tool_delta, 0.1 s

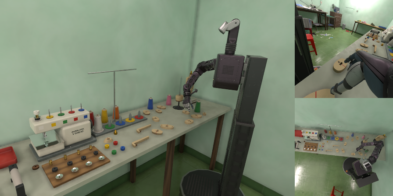R 392 540 1439, 38 88 -27, -54 -2 -84, 52, tips 13 -5 104, 12 83 106, 5 36 63, -9 34 55, -18 33 50. Base. Camera 625, 1 30 95, 100 -5 0

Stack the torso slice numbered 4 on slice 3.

R502531506516501469501t500499500m500500500r500500500l500500500 B500500500
